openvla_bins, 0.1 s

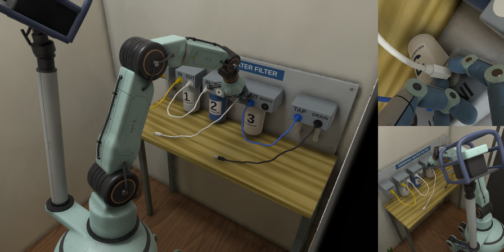R 201 -112 1226, 28 48 83, 47 -82 31, 26, tips 0 28 101, 18 8 146, -13 9 146. Base. Camera 821, -1 -81 -58

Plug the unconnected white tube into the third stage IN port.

125 132 125 134 132 125 58 128 128 128 128 128 128 127 126 127 128 128 128
